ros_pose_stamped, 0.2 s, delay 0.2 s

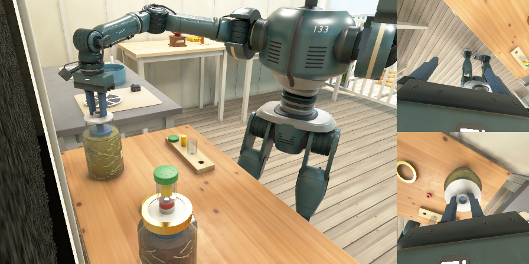R 540 -455 219, 1 0 -100, 17 -99 0, 29. L 331 253 437, 0 0 -100, 0 -100 0, 110. Base. Camera 1072 226 568, -76 -46 -45, -53 85 2
right_pose: {position: {x: 0.5403, y: -0.4553, z: 0.2189}, orientation: {x: -0.996, y: -0.085, z: -0.005, w: 0.001}}
right_gripper: {position: 0.0288}
left_pose: {position: {x: 0.3308, y: 0.2532, z: 0.4369}, orientation: {x: 1.000, y: 0.000, z: 0.000, w: 0.000}}
left_gripper: {position: 0.1100}
base: {forward: 0.0000, left: 0.0000, turn_left: 0.000}

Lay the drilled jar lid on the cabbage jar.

right_pose: {position: {x: 0.5403, y: -0.4552, z: 0.2078}, orientation: {x: -0.996, y: -0.085, z: -0.005, w: 0.001}}
right_gripper: {position: 0.0207}
base: {forward: -0.0001, left: 0.0000, turn_left: 0.000}
